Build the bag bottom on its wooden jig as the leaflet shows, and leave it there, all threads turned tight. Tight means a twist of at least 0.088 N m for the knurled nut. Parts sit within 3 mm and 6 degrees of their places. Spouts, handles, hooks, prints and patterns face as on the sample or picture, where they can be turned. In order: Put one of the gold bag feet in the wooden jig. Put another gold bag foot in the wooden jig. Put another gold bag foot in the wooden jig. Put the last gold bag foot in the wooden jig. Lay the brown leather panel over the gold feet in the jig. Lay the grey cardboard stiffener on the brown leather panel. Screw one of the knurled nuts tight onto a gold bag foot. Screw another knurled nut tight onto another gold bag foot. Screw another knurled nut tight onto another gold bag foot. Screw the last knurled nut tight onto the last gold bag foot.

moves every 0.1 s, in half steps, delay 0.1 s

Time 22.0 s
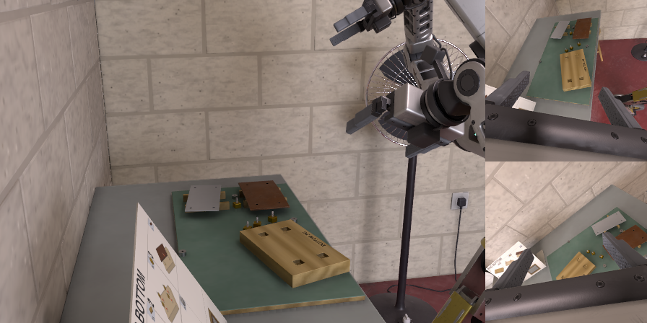C518 R550531565413548490509535593110e620550622 L553565463457556571589541521110e598592385

hold
B500500498
B500500491
B500500482
B500500473
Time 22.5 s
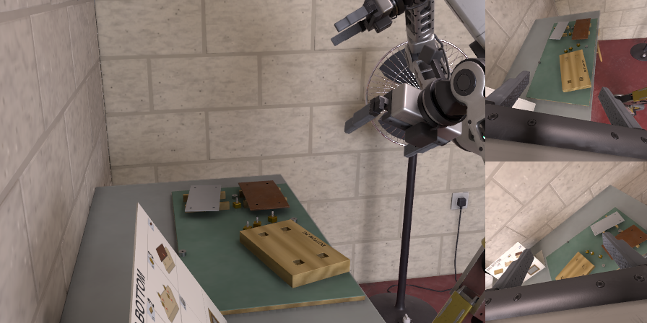C518 R551531567413548492510535593110e621550622 L553565464458556572589541519110e597592386

R501500502 B500500464
B500500456
L500500503 B500500449
B500500443
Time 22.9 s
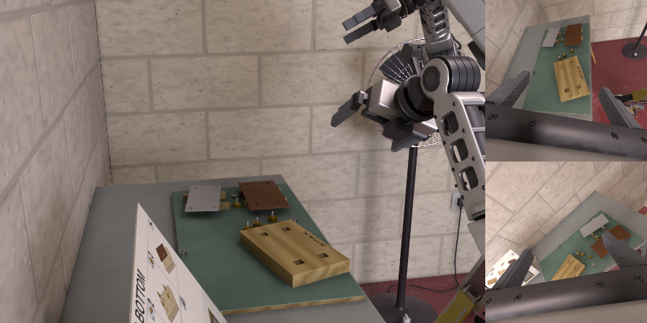C518 R560531577412548502521535591110e634551624 L549566475467556576591541509110e585592391

R501500502 B500500437
B500500431
B500500427
B500500423
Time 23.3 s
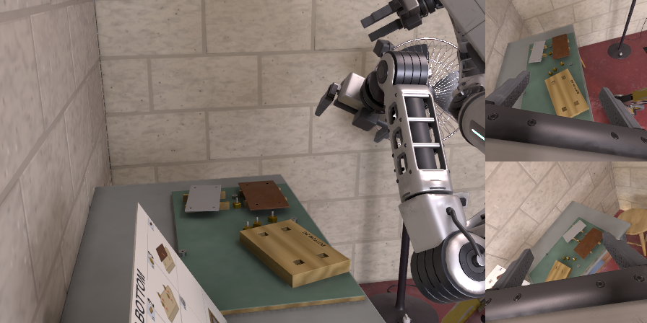C518 R574531590414548517536535586110e658551623 L546566491481556581591541493110e565592404

B500500421
B500500420
B500500419
B500500420
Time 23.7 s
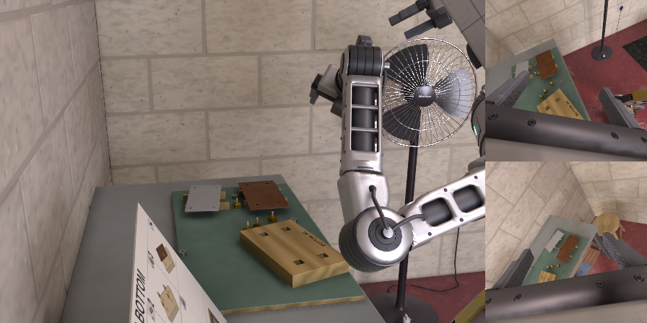C518 R601531605422548539558535573110e686551616 L547566517503556583586541469110e544592425

B500500422
B500500424
B500500428
B500500433
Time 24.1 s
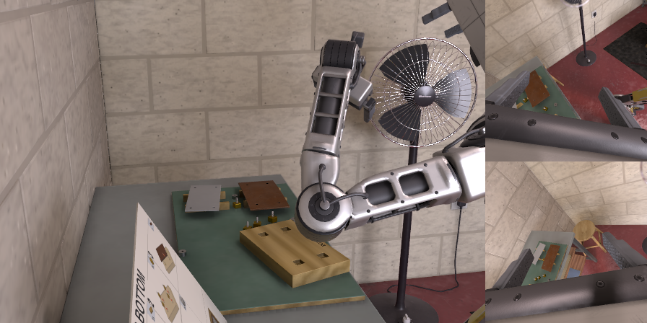C518 R624531611432548555572535560110e713551601 L553566536521556580577541451110e529592450

B500500438
B500500444
B500500451
B500500458
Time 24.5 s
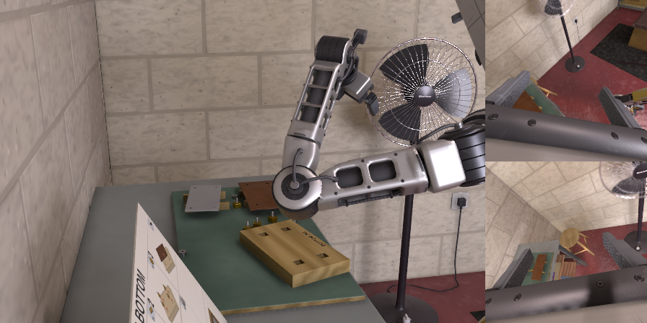C518 R647531612445548568583535543110e731551585 L562566554537556574565541436110e521592473

B500500466
R497500500 L499500498 B500500475
B500500484
R497500500 B500500493
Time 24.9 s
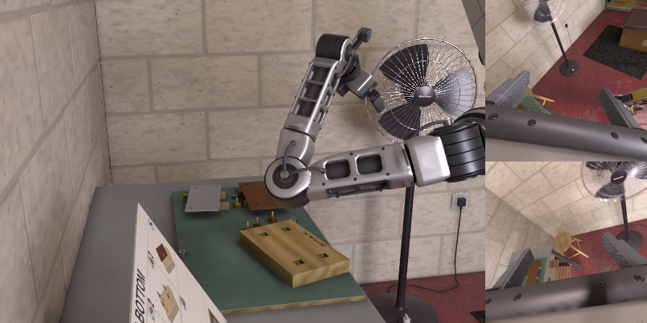C518 R658531611452548573587535535110e740551575 L568565561544556570559541430110e519592486

B506500499
B520500501
B535500500
B547500500
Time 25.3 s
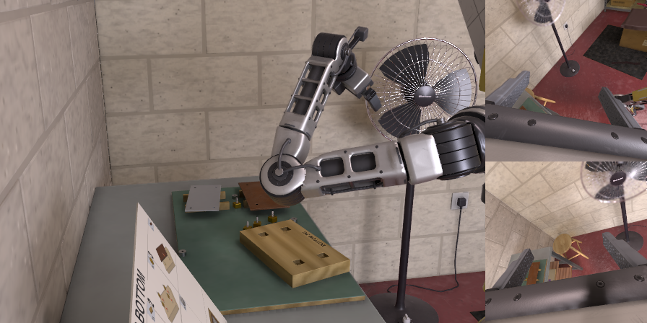C518 R655531614452548574587535534110e738550576 L565565565544556570558542430110e517592490

B554500500
B556500500
B552500499
B543500499
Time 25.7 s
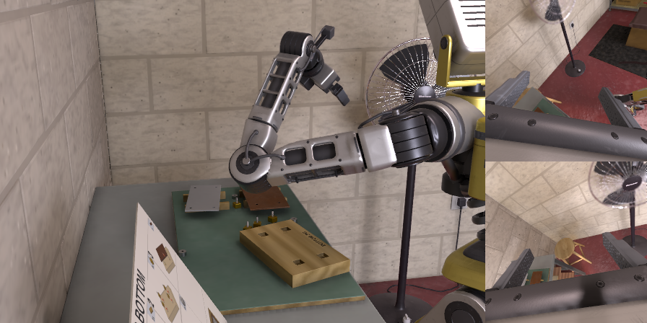C518 R640531633452548573587535534110e724550594 L549566584544556570558541430110e502592507

B530500500
L502498496 B515500500
B503500503
B498500510
